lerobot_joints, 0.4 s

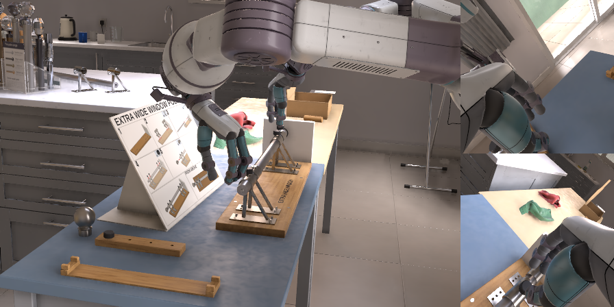R joints 138 51 -121 117 60 -93 122, 703 -301 179, 3 -6 -100, 58 -81 7, 29, tips 21 33 153, 34 82 155, 9 83 155. L joints 129 39 -116 91 126 -103 -140, 637 232 149, -7 1 -100, 99 -12 -7, 30, tips 22 -33 153, 34 -83 155, 9 -83 154. Torso joints 440. Base. Camera 93 1379 533, 40 -88 -26, -91 -42 3
{"right_j1.pos": 137.7, "right_j2.pos": 50.5, "right_j3.pos": -120.6, "right_j4.pos": 117.2, "right_j5.pos": 59.6, "right_j6.pos": -92.5, "right_j7.pos": 121.8, "right_grip.pos": 25, "right_thumb_x.pos": 21.2, "right_thumb_y.pos": 33.2, "right_thumb_z.pos": 153.2, "right_index_x.pos": 34.0, "right_index_y.pos": 82.3, "right_index_z.pos": 154.7, "right_middle_x.pos": 9.4, "right_middle_y.pos": 83.4, "right_middle_z.pos": 154.8, "left_j1.pos": 128.5, "left_j2.pos": 39.0, "left_j3.pos": -115.5, "left_j4.pos": 91.0, "left_j5.pos": 125.7, "left_j6.pos": -103.2, "left_j7.pos": -139.6, "left_grip.pos": 25, "left_thumb_x.pos": 21.6, "left_thumb_y.pos": -32.9, "left_thumb_z.pos": 153.0, "left_index_x.pos": 33.7, "left_index_y.pos": -83.0, "left_index_z.pos": 154.8, "left_middle_x.pos": 8.8, "left_middle_y.pos": -83.1, "left_middle_z.pos": 154.4, "t1.pos": 440.3, "forward.pos": 0.0, "left.pos": 0.0, "turn_left.pos": 0.0}

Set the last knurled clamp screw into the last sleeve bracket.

{"right_j1.pos": 140.9, "right_j2.pos": 60.3, "right_j3.pos": -122.9, "right_j4.pos": 121.9, "right_j5.pos": 51.0, "right_j6.pos": -73.1, "right_j7.pos": 95.0, "right_grip.pos": 24, "right_thumb_x.pos": 21.2, "right_thumb_y.pos": 32.9, "right_thumb_z.pos": 153.5, "right_index_x.pos": 33.6, "right_index_y.pos": 82.4, "right_index_z.pos": 153.8, "right_middle_x.pos": 9.4, "right_middle_y.pos": 83.5, "right_middle_z.pos": 154.7, "left_j1.pos": 126.1, "left_j2.pos": 43.9, "left_j3.pos": -115.8, "left_j4.pos": 80.3, "left_j5.pos": 132.7, "left_j6.pos": -97.3, "left_j7.pos": -128.6, "left_grip.pos": 25, "left_thumb_x.pos": 21.6, "left_thumb_y.pos": -32.6, "left_thumb_z.pos": 153.0, "left_index_x.pos": 33.7, "left_index_y.pos": -82.9, "left_index_z.pos": 154.8, "left_middle_x.pos": 8.8, "left_middle_y.pos": -82.8, "left_middle_z.pos": 154.0, "t1.pos": 440.1, "forward.pos": -0.1, "left.pos": 0.2, "turn_left.pos": 0.0}
